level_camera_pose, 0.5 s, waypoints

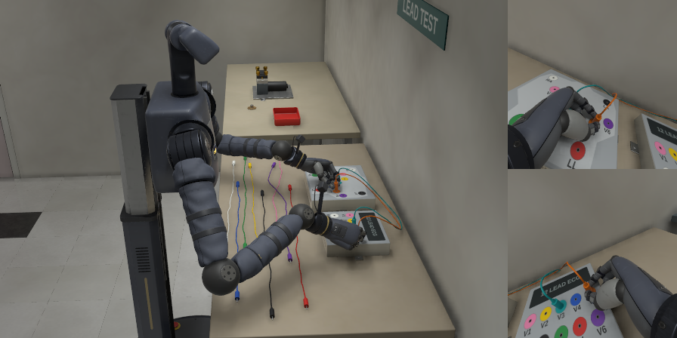R 287 941 1501, 42 61 67, 83 4 -56, 0, tips 15 36 124, 17 57 125, 7 45 62, -10 43 56, -22 42 51. L 261 939 1829, 48 58 -66, -81 0 -59, 1, tips 14 -35 124, 17 -56 125, 7 -45 63, -10 -43 56, -22 -42 51. Base. Camera 1008, -1 43 90, 100 2 0
R572735625542561567583504444000t500500500i500500500m500500500r500500500l500500500 L565735707548558434419500441001t500500500i500500500m500500500r500500500l500500500 B500500500

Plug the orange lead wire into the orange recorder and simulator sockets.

R572734626542561567583504445000t501510497i501490496r500500501l501500501 L566734707548558434419500441000t502486496i502513495 B501500500
